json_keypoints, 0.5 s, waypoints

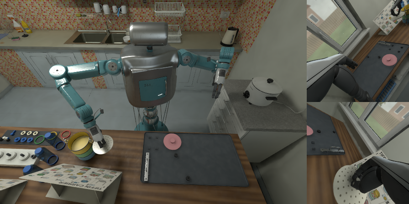R 387 -391 207, 0 0 -100, 96 27 0, 5, tips 16 36 124, 22 53 125, 4 58 125. L 319 339 402, 0 0 -100, -88 48 0, 96, tips 15 12 123, 21 -106 124, 4 -106 125. Base. Camera 833 -186 991, -65 17 -74, 26 97 0
{"right": {"points": [386.3, -390.7, 327.4, 375.0, -393.9, 207.4, 398.6, -387.2, 207.5], "thumb": [16.3, 36.0, 123.7], "index": [22.4, 52.9, 124.7], "middle": [3.9, 58.2, 124.9]}, "left": {"points": [319.3, 339.1, 521.9, 268.2, 367.1, 402.0, 370.0, 311.7, 401.7], "thumb": [15.2, 12.0, 123.1], "index": [21.2, -105.7, 124.2], "middle": [4.1, -106.2, 125.3]}, "base": [0.0, 0.0, 0.000]}

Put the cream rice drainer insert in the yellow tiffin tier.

{"right": {"points": [378.2, -407.6, 374.2, 369.0, -410.2, 254.1, 388.3, -404.7, 254.2], "thumb": [18.4, 51.0, 118.7], "index": [20.3, 41.5, 119.5], "middle": [4.2, 52.2, 122.1]}, "left": {"points": [319.5, 339.9, 521.5, 268.4, 367.9, 401.6, 370.3, 312.4, 401.3]}, "base": [-0.1, -0.5, 0.000]}
